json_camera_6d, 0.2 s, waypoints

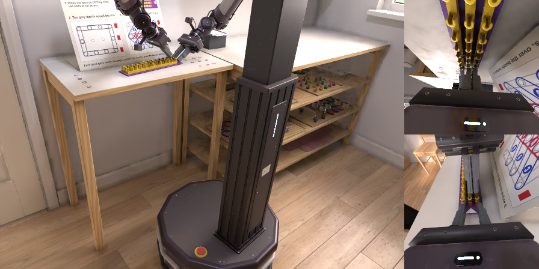R -111 -340 1341, -62 75 -22, -71 -40 58, 27. L -145 -350 1306, 42 42 80, -71 -40 59, 1. Base. Camera 1216, 7 -86 -51
{"right": {"position": [-0.111, -0.340, 1.341], "rotation": [-0.347, -0.516, -0.783, -0.707, -0.405, 0.580], "gripper": 0.027}, "left": {"position": [-0.145, -0.350, 1.306], "rotation": [-0.568, 0.813, -0.128, -0.705, -0.400, 0.585], "gripper": 0.001}, "base": [0.000, 0.000, 0.000]}

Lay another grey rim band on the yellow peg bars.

{"right": {"position": [-0.109, -0.328, 1.346], "rotation": [-0.367, -0.497, -0.787, -0.705, -0.403, 0.583], "gripper": 0.027}, "left": {"position": [-0.150, -0.345, 1.301], "rotation": [-0.567, 0.813, -0.133, -0.707, -0.398, 0.584], "gripper": 0.005}, "base": [-0.001, 0.000, 0.000]}
